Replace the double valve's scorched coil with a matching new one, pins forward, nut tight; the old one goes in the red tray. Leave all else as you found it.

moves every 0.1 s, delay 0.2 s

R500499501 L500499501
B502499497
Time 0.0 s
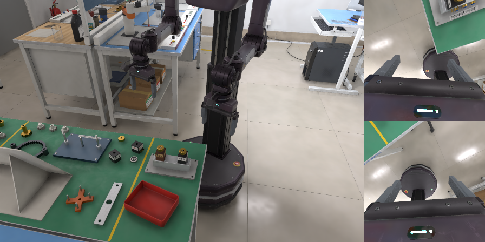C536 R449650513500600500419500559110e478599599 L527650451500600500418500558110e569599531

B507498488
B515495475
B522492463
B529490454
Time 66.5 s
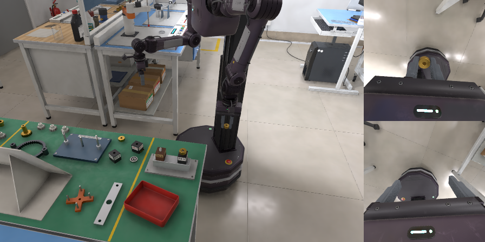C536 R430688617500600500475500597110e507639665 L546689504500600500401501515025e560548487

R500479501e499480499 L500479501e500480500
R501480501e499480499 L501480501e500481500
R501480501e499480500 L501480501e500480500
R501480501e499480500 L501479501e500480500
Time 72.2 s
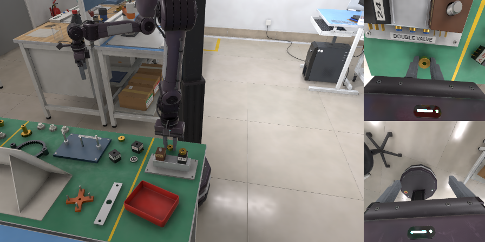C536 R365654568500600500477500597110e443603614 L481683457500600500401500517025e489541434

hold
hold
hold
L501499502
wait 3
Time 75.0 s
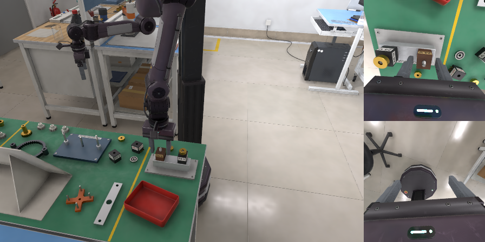C536 R365654567500600500477500597110e443603614 L473669436500600501402500518050e491525433

hold
hold
L500500501499501500460
L500499501499501500460
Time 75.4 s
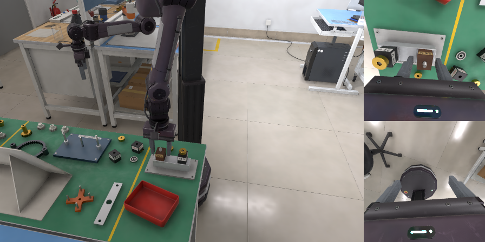C536 R365654568500600500477500597110e443603614 L473670436500600500402500518050e491526432

L500499501500500500460
hold
L501499501
L501499501500500501462
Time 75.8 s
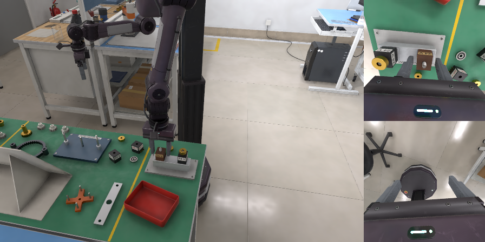C536 R365654568500600500477500597110e443603614 L473670436500600500402500518046e491526432

hold
hold
L501493501
L501482501
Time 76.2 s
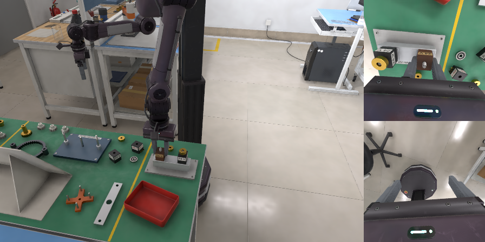C536 R365654568500600500477500597110e443603614 L473670436499600500402499518031e491526432

L500473501
L500468501
L500472495
L499482485500502500500
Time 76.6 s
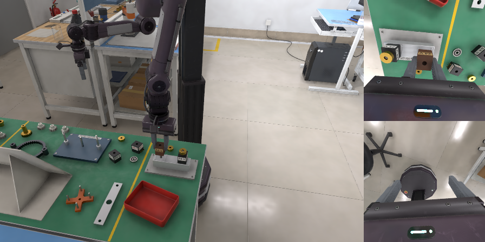C536 R365654567500600500477500597110e443603614 L473661436500600500402500518031e491520433

L496494471500504500500
L494503458500507500500
L493509451500510500500
L494513450499510500500
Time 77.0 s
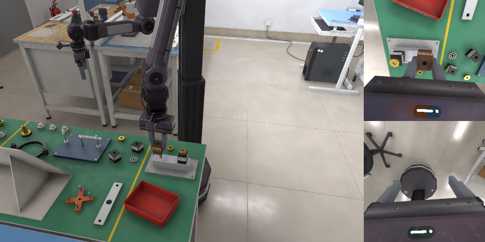C536 R365654568500600500477500597110e443603614 L472655426500600500403500523031e492512434

L494515452499510500500
L494518455499510500500
L495519464499508500500
L497517477499506500500
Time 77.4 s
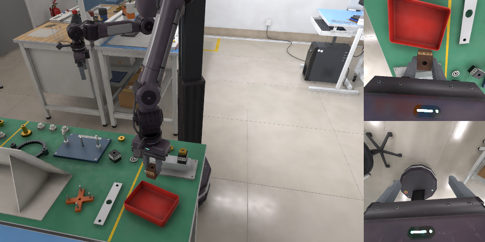C536 R365654567500600500477500597110e443603614 L469662404500600500408500538031e490523433

L499511489499504500500
L500504497
hold
hold
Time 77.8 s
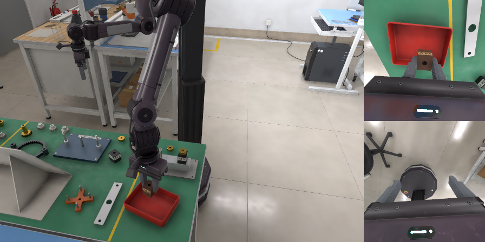C536 R365654567500600500477500597110e443603614 L468669394500600500411500546031e488535432

hold
L501506501
L501513501
L501517501
